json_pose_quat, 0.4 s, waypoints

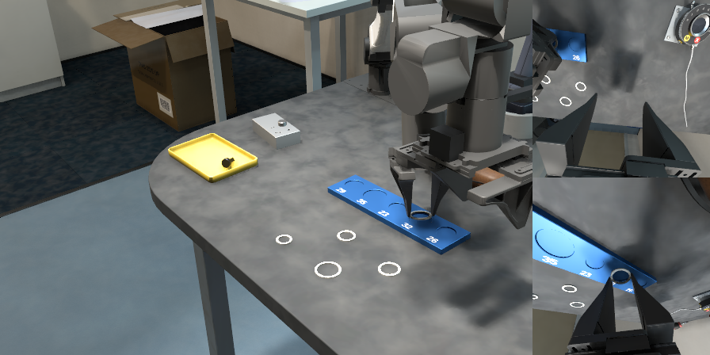R 352 133 26, 19 30 -94, -84 55 1, 31. L 398 297 128, 4 2 -100, -2 100 2, 75. Camera 926 735 535, -42 -77 -48, -86 51 -7
{"right": {"position": [0.352, 0.133, 0.026], "rotation": [0.156, -0.469, 0.865, 0.087], "gripper": 0.031}, "left": {"position": [0.398, 0.297, 0.128], "rotation": [0.020, -0.008, 1.000, 0.008], "gripper": 0.075}}

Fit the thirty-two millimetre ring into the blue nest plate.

{"right": {"position": [0.351, 0.132, 0.024], "rotation": [0.137, -0.470, 0.868, 0.077], "gripper": 0.046}}
